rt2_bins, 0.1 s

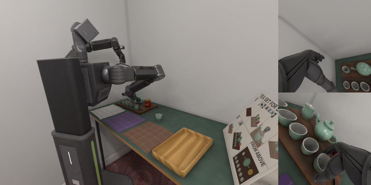R 468 -160 43, 0 0 -100, 95 -30 0, 64, tips 12 1 104, 20 77 106, 6 78 106, -8 34 55, -18 33 49. L 568 -17 439, 0 0 -100, -100 0 0, 81, tips 13 10 103, 18 -89 104, 3 -90 105, -11 -90 102, -24 -88 86. Base. Camera -581 -550 483, 91 31 -27, 30 -95 -6

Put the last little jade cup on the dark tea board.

0 128 128 131 128 128 128 46 128 127 128 128 129 128 128 128 128 128 128 128 128 128 128 128 128 128 128 128 128 0 128 128 128 128 128 128 128 128 128 128 128 128 128 128 128 128 128 128
